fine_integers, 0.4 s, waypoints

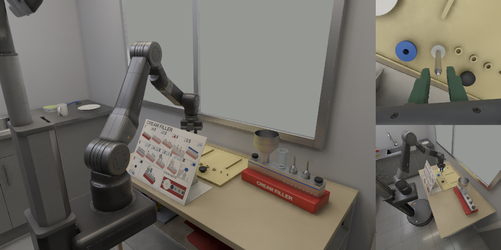R 594 124 141, 0 0 -100, 57 -82 0, 24. Base. Camera -298 -807 665, 65 70 -32, 73 -69 -2
59358,12371,14112,29939,9441,-57,2376,0,0,0

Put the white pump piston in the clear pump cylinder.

59416,12359,10166,29939,9440,-53,2376,2,5,1
